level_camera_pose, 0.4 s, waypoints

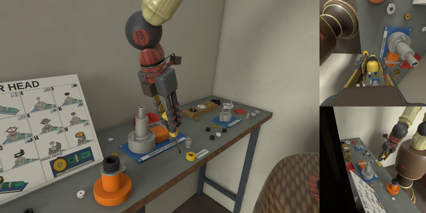R 38 258 550, 26 92 29, -74 0 67, 31. Camera 411, 1 36 93, 100 -3 0
R509564387526592529426500567031

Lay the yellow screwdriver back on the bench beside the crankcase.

R499583376500600501426500567022
